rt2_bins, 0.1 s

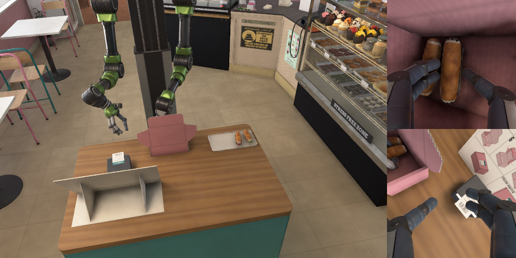R 555 -212 193, 53 37 -76, 81 -49 33, 45, tips 0 -31 145, 12 31 147, -12 30 146. L 523 41 32, 34 37 -87, -1 -92 -39, 35, tips 0 26 145, 12 -26 147, -12 -26 147. Base. Camera 1808 10 1123, -78 10 -62, 16 99 -4

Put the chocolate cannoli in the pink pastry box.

0 128 128 128 128 128 128 165 128 128 128 128 128 128 128 128 128 128 125 139 128 128 128 183 128 128 128 128 128 128 128 127 128 128 128 128
